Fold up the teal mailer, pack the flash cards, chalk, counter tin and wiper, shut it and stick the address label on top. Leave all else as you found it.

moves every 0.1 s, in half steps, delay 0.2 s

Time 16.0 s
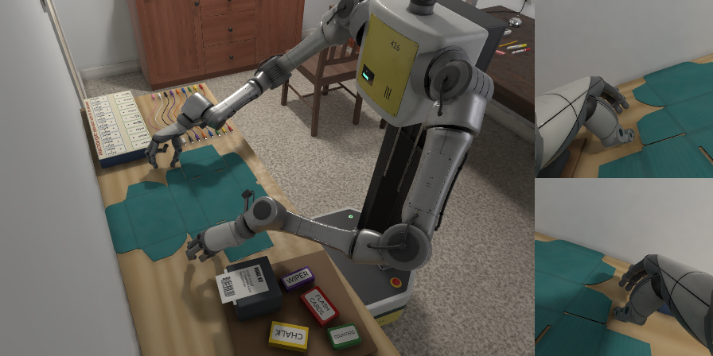C544 R421722497488591459410473467042t514523633i525581635m507581635r489543571e517680584 L465722407460590516582527550042t514477633i526419635m506419635r489457571e586675378

R512498479t499494501 L491498523
R512492484t499494501 L496490519
R510482483 L498482520
R510476483 L495474520
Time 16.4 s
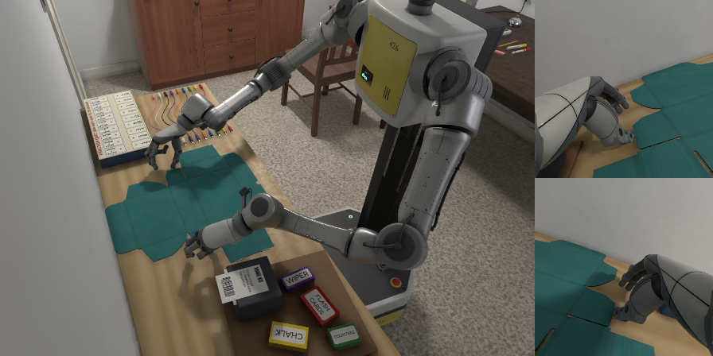C544 R422721495487591461410473467045t514520635i525581635m507581635r489543571e517680583 L463721409461591514582527550045t513480634i526419635m506419635r489457571e584674378

R511472481t500502499 L495470520
R513470478t501503499 L495468523t500497500
R513468475t501504499 L493470526t501496500
R514468469t501505499 L489468530e476496509
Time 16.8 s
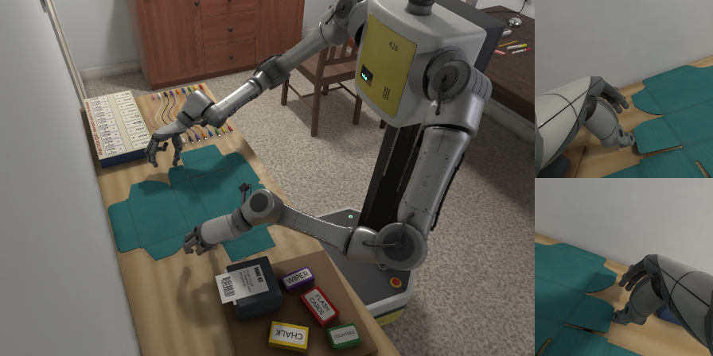C544 R422717495487591461410472465051t513514635i525581635m507581635r489543571e516679584 L463717410461591514583528549049t513484634i526419635m506419635r489457571e584672377

R516470465t501506500e494504482 L484470535t501497500e470496510
R517474461t501506500 L482474538t501497500
R512482465t501506500 L485480533t501496500
R498496496t501505500 L498496499
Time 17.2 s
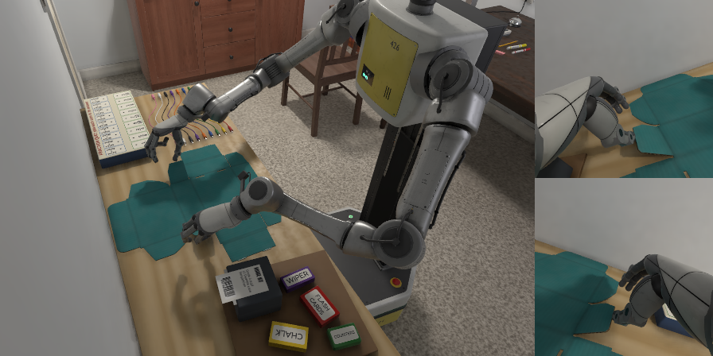C544 R425709491487591460410473466048t513517634i525581635m507581635r489543571e514678584 L462709414461591515583527549046t513482634i526419635m506419635r489457571e580670376

R483510532t501504500 L515510464
R482524545t500499500 L524526456t500501500
R490540536 L525542466e531510495
R492556528 L517556475e520516505
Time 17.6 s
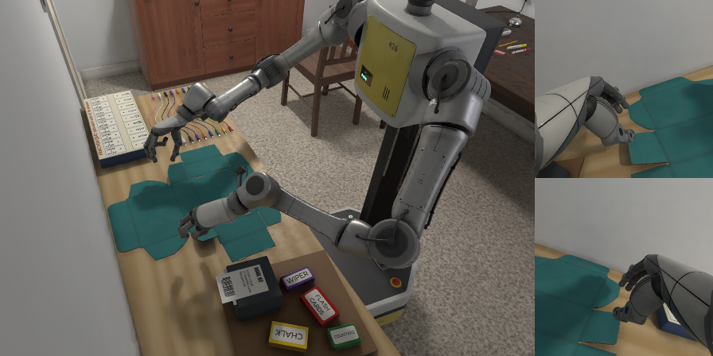C544 R423709492488591460410473467042t514523634i525581635m507581635r489543571e514677585 L461709412461591515582527550043t514478634i526419635m506419635r489457571e582670375

R493556519 L509556482
R504528493 L496528507
R517490468 L485490533
R523466458 L482464545
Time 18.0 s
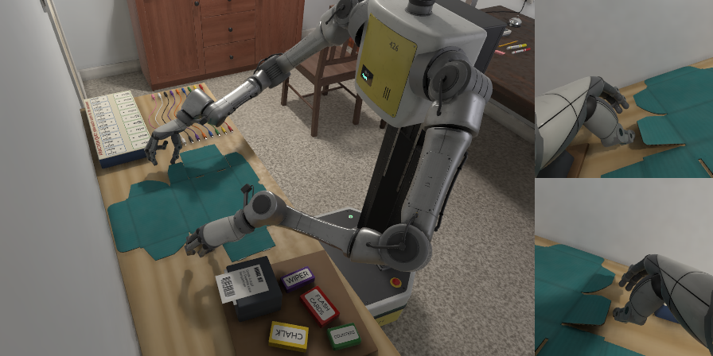C544 R421720497488591459410473467044t514521634i525581635m507581635r489544571e517680584 L464720408460591515582527550044t514480634i526419635m506419635r489457571e585674377

R523456458 L483456544
R525460452t500499500 L481462547e459492517
R525470447 L478472552e455494524
R527484444 L475484557e454502533
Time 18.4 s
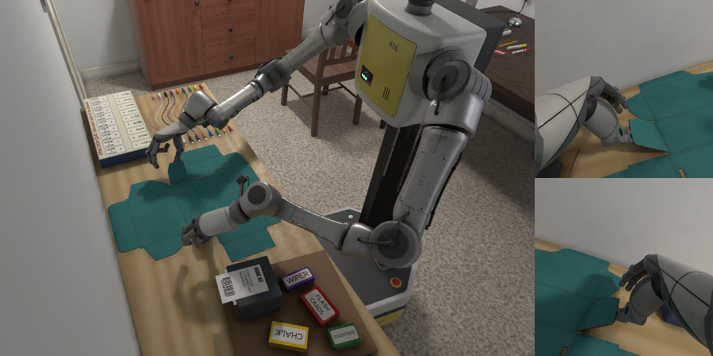C544 R425714489487590459410472467044t514521634i525581635m507581635r489544571e517681581 L461714416460590516582528550044t514480634i526419635m506419635r489457571e581674379

R528496442 L475494557
R529510445 L476508555
R528524449 L478524552
R522538460e514518462 L483538544
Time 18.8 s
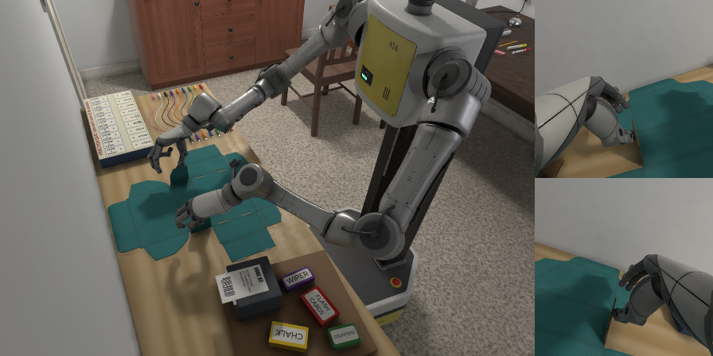C544 R431711476487590459410472467045t514520634i525581635m507581635r489544571e518685571 L454711429460590516582527550044t514480634i526419635m506419635r489457571e570675388

R516544470e512514468 L488544532
R510530483t500500501 L494530517
hold
hold
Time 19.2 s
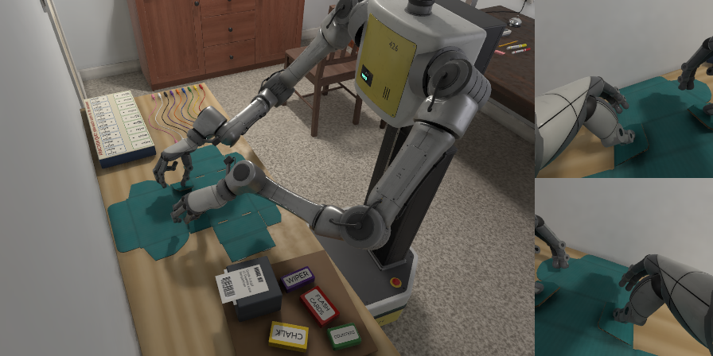C544 R435719468487591459410473467045t514520634i525581635m507581635r489544571e521688564 L450719437460591515582527550044t514480634i526419635m506419635r489457571e567678396

hold
hold
Rt500498500
R502492501 L503480499t499505500i500497500m500496500
R503476502t500497500 L507446500t499509500i500493500m500493500e492478479
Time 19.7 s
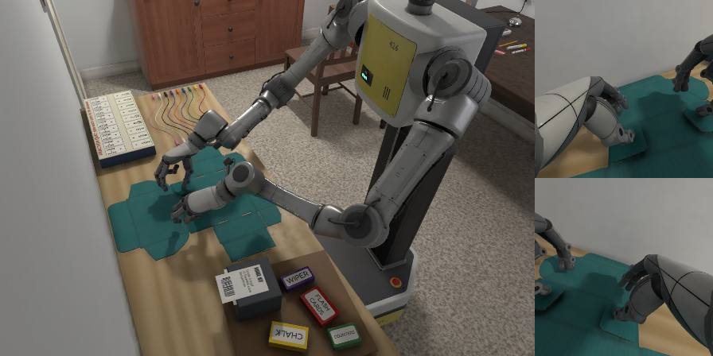C544 R435719468487590459410473467043t514522635i525581635m507581635r489543571e521688564 L450719437460590516582527550043t514479634i526419635m506419635r489457571e567678396

R505462503 L512428503497508501500t498513499i500490500m500490500
R508456502 L518438509492520498500t498512499i500489500m500490500
R508456502 L519460511488528497500t498510500i500489500m500489500
R510458503t500501499 L518480513488532497500t499509500i500489500m500489500
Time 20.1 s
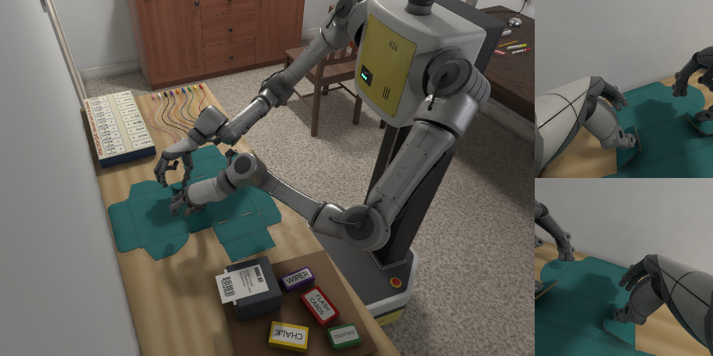C544 R436714468487590459410472467046t513519634i525581635m507581635r489543571e520687566 L452709437461591516584528547062t512489634i526411635m506411635r489456571e567675392

R518466509501500503500 L515492514488534497500t499509500i500490500m500489500
R532476512501500505500t500501500 L516498512488534497500t498510500i500492500m500489500
R542486516502498508500 L518498513488534497500t499507500i500493500e489458468
R546494516502498508500 L518498513487534494500e486454468
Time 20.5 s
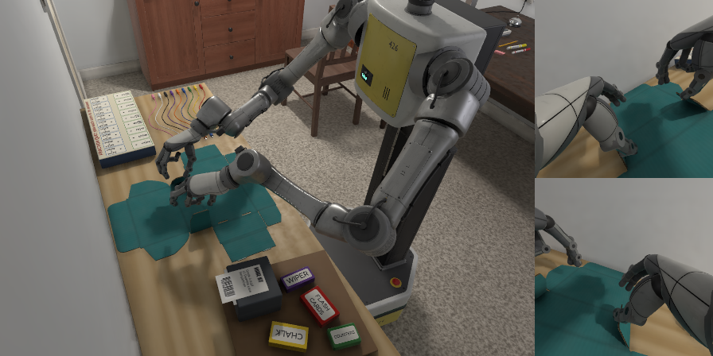C544 R440706470485590460410471467045t514520634i525581635m507581635r489544571e521687569 L456706440467593515593530520092t510503634i526395635m507395636r489456571e566667383

R548502517500498507500 L517498515487534494500e485456475
R548504517500498507500 L515500514489534496500e486456477
R548502517501496510500 L516500512488534497500e485452479
R548502517501496510500 L517500515488534497500e481450481
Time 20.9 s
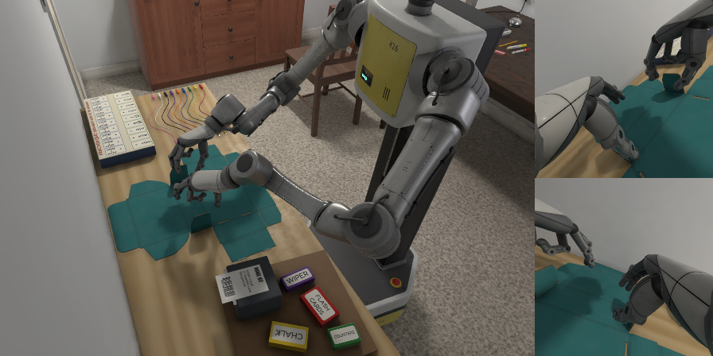C544 R448705473481590460412466466045t514520634i525581635m507581635r489543571e526690573 L459706443473595513596528496099t509507634i526391635m507391635r489456571e565660378

R548502517502498508500 L517500515487534494500e479450485
R548502517502498508500 L517500515487534494500e477448488
R548502517500498507500 L516498512488534497500e473442491
R547504519500498507500 L518498513488534497500e471440494
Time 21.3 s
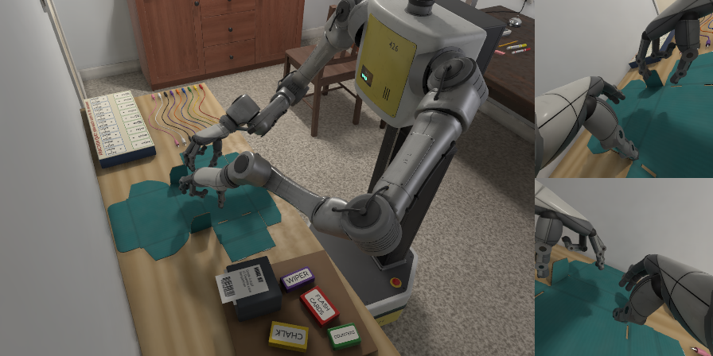C544 R459706477475588461416460464045t514520634i525581635m507581635r489543571e537695580 L463707446479597509591523466099t509507634i526391635m507391635r489456571e560647373

R547504519502496508500 L518500513487534494500
R548502517502496508500 L517500515487534494500
R549502516500498507500e539506521 L517502515489532496500
R548502517500498507500 L517504515488532497500
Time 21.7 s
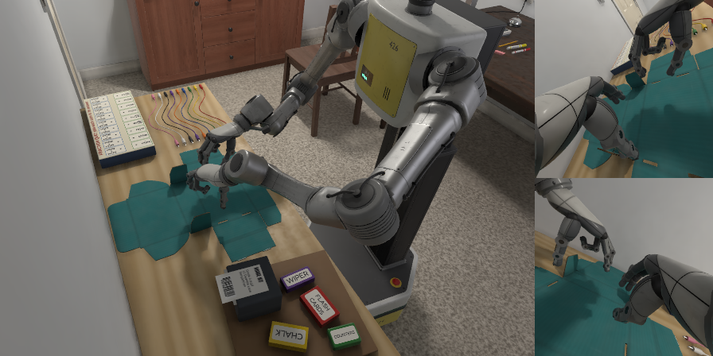C544 R469707481470587461419455462045t514520634i525581635m507581635r489543571e547697585 L466707449483599504580516442099t509507634i526391635m507391635r489456571e554635372

R548502517502498508500 L517506515486534496500
R548502517502498508500 L518508516487534494500
R546504516501496510500 L518520513489530496500
R548504517499496509500 L514536511489526496500
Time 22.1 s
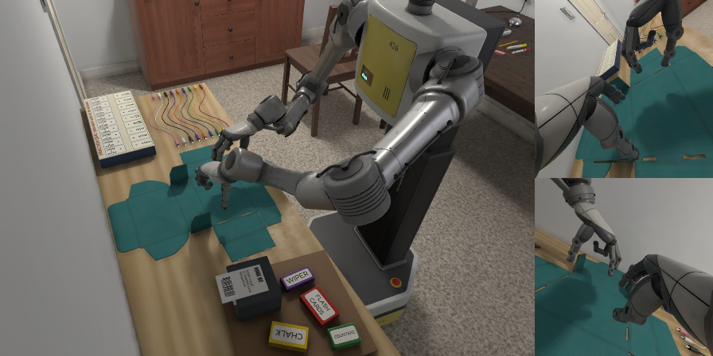C544 R479707485465586462423451460045t514520634i525581635m507581635r489544571e557698589 L470709452486599498563508423099t509507634i526391635m507391635r489456571e546622376

R548504517500498507500 L509548508492518498500
R548502517502498508500 L505554503496508500500
R546502516502498508500e547498519 L504552500
R546502516502498508500e549496520 L504540500
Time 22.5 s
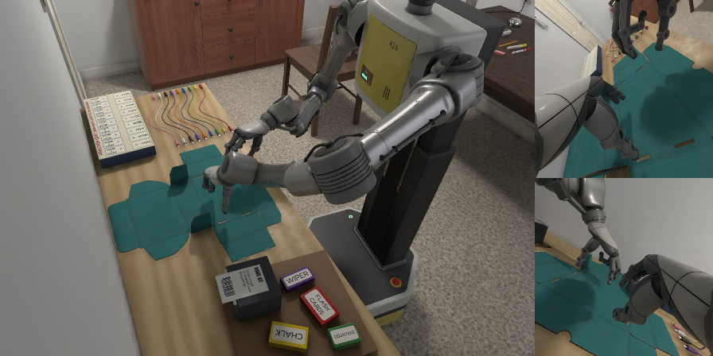C544 R489708489460583461427446458045t514520634i525581635m507581635r489543571e569699593 L472719453487599494552502415099t509507634i526391635m507391635r489456571e541621381

R548504517502498508500e552494518 L509524501500500500500
R548502517499496509500e558494516 L521512501
R548504517499496509500e562492514 L531512503
R546504516502498508500 L536512503i501502500
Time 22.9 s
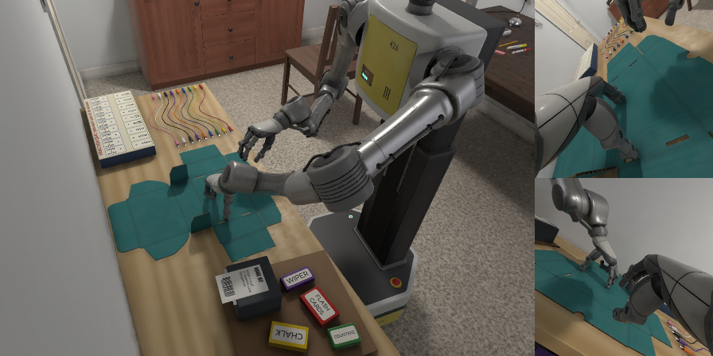C544 R498708493456581461431442456045t514520634i525581635m507581635r489544571e582698597 L473724453487599494552502415101t509507633i525390635m506390635r489456571e542626381

R546504516502498508500 L536512503m502503501
R545506515500498507500 L534512502i502503501
R542508516500498507500 L536512503i502504501
R540512515500498507500 L536512503m502503500
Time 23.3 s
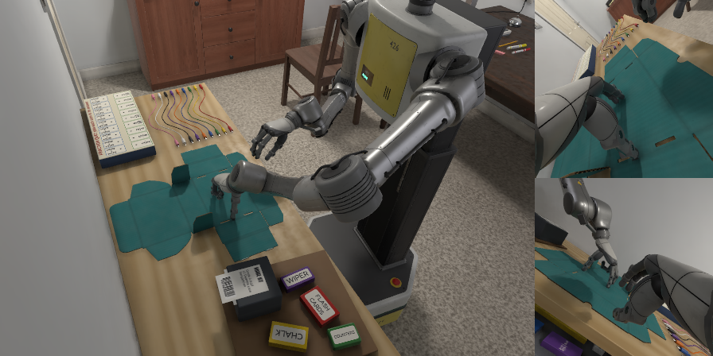C544 R508709497452579462436438455045t514520634i525581635m507581635r489543571e596695599 L479724454486599495552503415100t509506634i525390635m506390635r489456571e547630378

R534518513501498505500 L538514502i501504501
R527524509501498503500 L535514500i501504501m502503500
R519530507 L535514500
R513534506 L536514503
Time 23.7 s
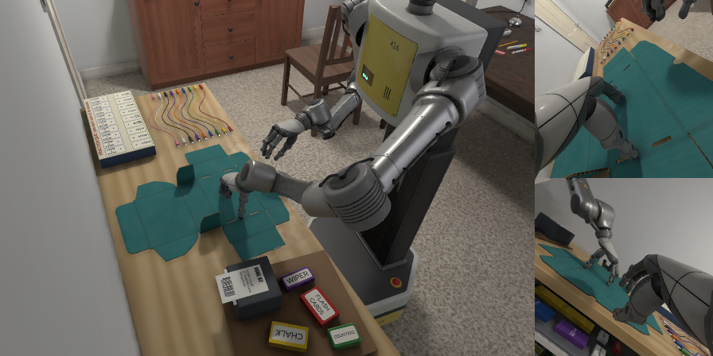C544 R515713499449577461439436453045t514520634i525581635m507581635r489543571e611692597 L485724455486599495552503415099t509506634i525390635m507391635r489456571e551633375

R507526504 L529514501i502504501m500501501
R503512502 L519514500i502505502
Lt500501500
hold
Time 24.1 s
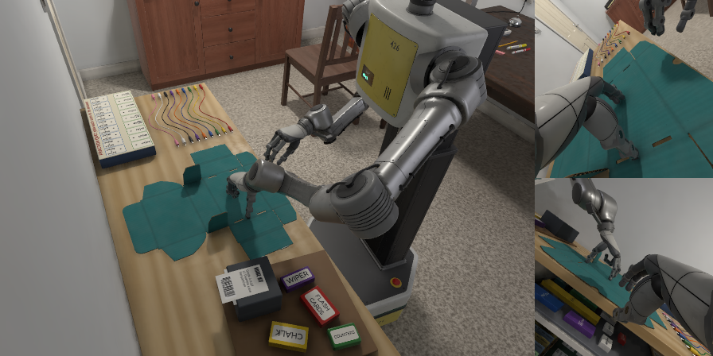C544 R517718500449577461439436454045t514520634i525581635m507581635r489543571e619692592 L489724456486599495552503415099t509506634i525391635m508392635r489456571e553634373

hold
Lm500500501
L510514499i503504501
L517514503
L528516508i502504500
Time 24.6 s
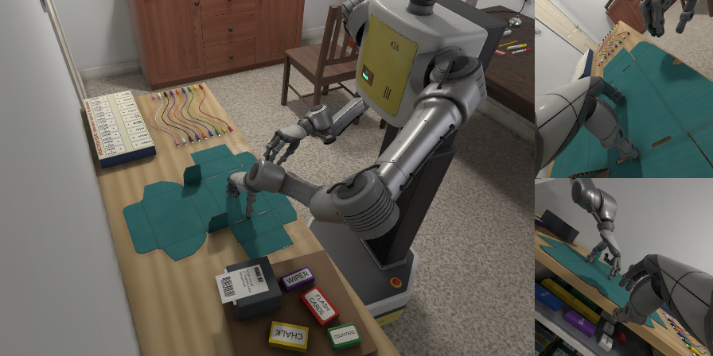C544 R517718500449577461439436454045t514520634i525581635m507581635r489543571e619692591 L489724456486599495552503415098t509506634i525391636m507392635r489456571e554634373

L533516511i502504500m500499500
L533516511
L524514507t500501500
hold
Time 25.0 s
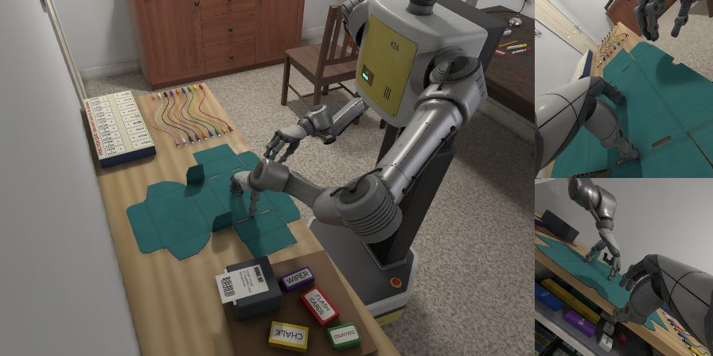C544 R517718500449577461439436454045t514520634i525581635m507581635r489544571e619692591 L493724457486599495552503415099t509507634i526392635m506393636r489456571e555637372

Lm501498500
hold
R500500500
R492506502499498502500
R482514503499496502500 Lt500500499
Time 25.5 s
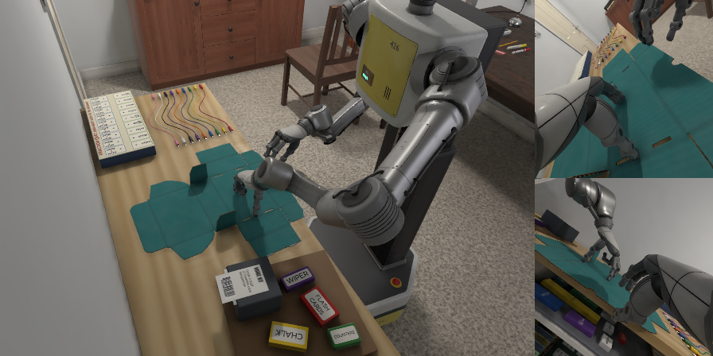C544 R517718500449577461439436454045t514520634i525581635m507581635r489543571e619692591 L495724458486599495552503415099t509507634i526392635m507392635r489456571e556637372

R479516504500494500500
R477514503500494500500
R478508498 Li502504502
R480502495
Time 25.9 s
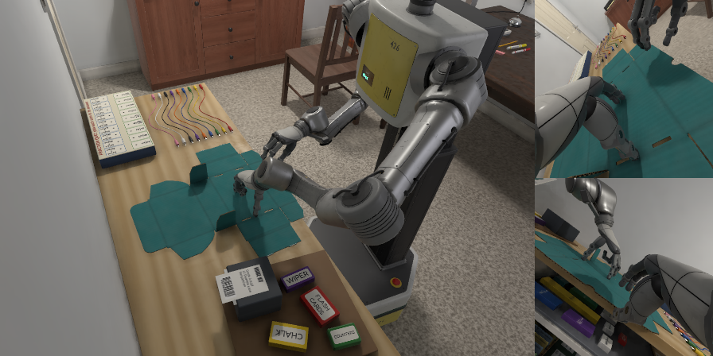C544 R513721500450576459441436452045t514520634i525581635m507581635r489543571e614693592 L495724458486599495552503415100t509507633i526391635m507391635r489456571e556637372

R489498496
hold
R498494499 Lt500499501
R498488499t501504499e476498520
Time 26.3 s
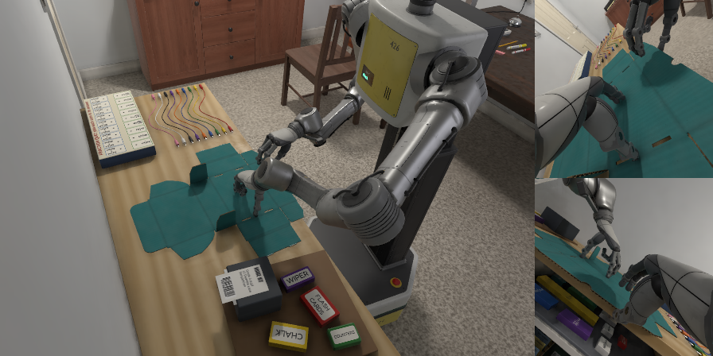C544 R510722500450576459441436451047t513518634i525581635m507581635r489544571e610695593 L495724458486599495552503415100t509507633i525392636m507391635r489456571e556637372

R497482501e469498528 Li503503500
R496476500t501506499e467498527
R490466497t501507500e454498530 Lm499501500
R485456493t501508500e438498533
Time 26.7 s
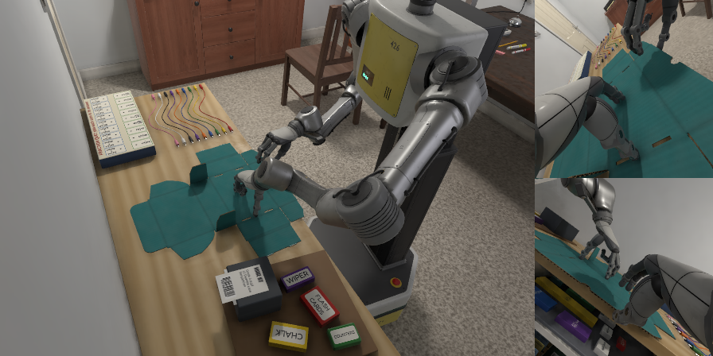C544 R509719499450577459441436451049t513516634i525581635m507581635r489543571e605694598 L495724458486599495552503415100t509507634i525392636m507390635r489456571e556637372

R478454489t501509500e430500528 Lt500499500i503503501
R475460487t500501500e429502518 Lm500501500
R466466482t500497500e424506506
R456472476e420508494
